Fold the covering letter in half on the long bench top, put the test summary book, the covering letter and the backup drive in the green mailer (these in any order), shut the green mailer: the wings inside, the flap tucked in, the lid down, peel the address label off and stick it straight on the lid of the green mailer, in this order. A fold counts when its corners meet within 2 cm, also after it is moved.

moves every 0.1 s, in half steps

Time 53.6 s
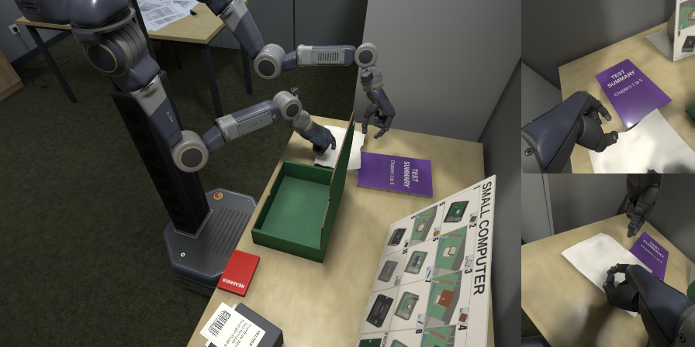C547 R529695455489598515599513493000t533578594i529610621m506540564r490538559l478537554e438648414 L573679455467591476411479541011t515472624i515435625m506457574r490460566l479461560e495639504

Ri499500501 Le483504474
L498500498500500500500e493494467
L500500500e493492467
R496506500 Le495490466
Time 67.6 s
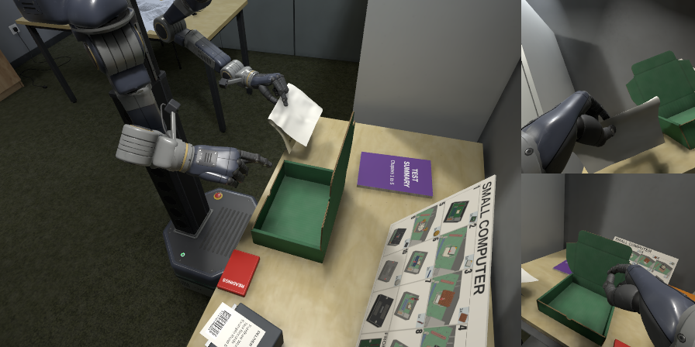C547 R477638381537587533591472471000t533578594i528609621m506540564r490538559l478537554e417653422 L505659474552561440438575523000t516461624i517446625m507455563r490457556l478458551e407624557

R498500500 L517454426503502506500
L519464412503502510500
L520470405503502510500
L520470403503502510500
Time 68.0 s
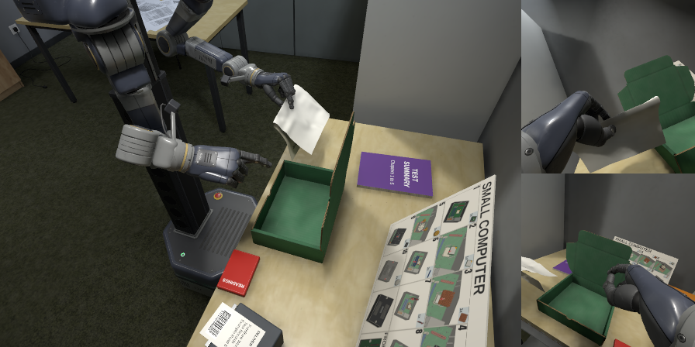C547 R477638381537587532591472471000t533578594i528609621m506540564r490538559l478537554e417653423 L509651458548565441435571526000t516461624i517446625m507455563r490457556l478458551e410634544

L520472405503502510500
L521474409503502510500e534540402
L517478426503502508500e536530424
L513484446503502506500e531520447
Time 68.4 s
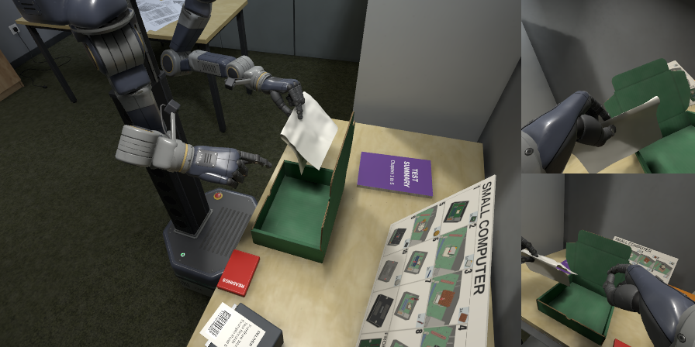C547 R477638381537587532591472471000t533578594i528609621m506540564r490538559l478537554e417653423 L513646438542570442430566528000t516461624i517446625m507455563r490457556l478458551e415643523

L505492469
hold
hold
L498498502
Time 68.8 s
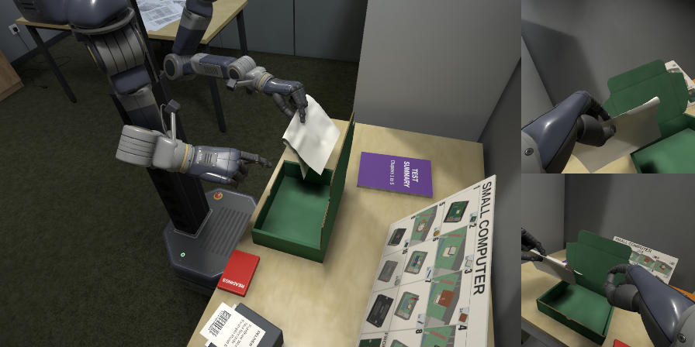C547 R477638381537587533591472471000t533578594i528609621m506540564r490538559l478537554e417653423 L514644433541571443429564530000t516461624i517446625m507455563r490457556l478458551e418644519

hold
hold
hold
R500498504 L496498504
